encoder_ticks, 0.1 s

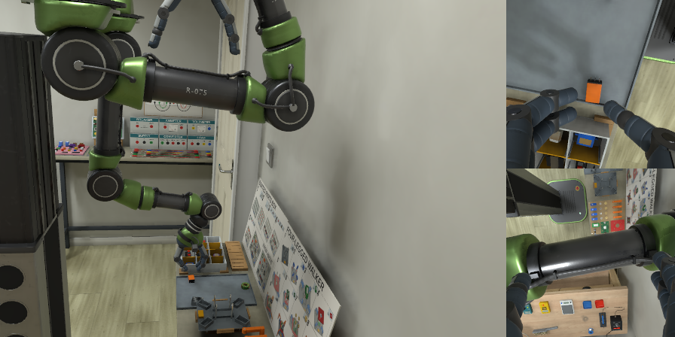R joints -4 76 129 -3 115 2, 274 -203 1619, 0 0 -100, 100 0 0, 126, tips 0 -75 146, 12 74 147, -12 74 147. L joints 9 -12 91 -4 -113 -5, 311 265 862, 9 2 -100, -99 -8 -9, 28, tips 0 23 145, 12 -22 147, -12 -22 146. Torso joints 829. Base. Camera 235 -981 1625, 20 93 -30, 98 -18 8
2003,2912,3519,2016,3355,2069,126,0,-75,146,12,74,147,-12,74,147,2154,1906,3082,2008,761,1992,28,0,23,145,12,-22,147,-12,-22,146,829,0,0,2048

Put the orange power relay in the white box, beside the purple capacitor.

2003,2912,3518,2016,3355,2069,126,0,-75,146,12,74,147,-12,74,147,2152,1914,3068,2009,757,1995,28,0,23,145,12,-22,147,-12,-22,146,829,0,0,2048
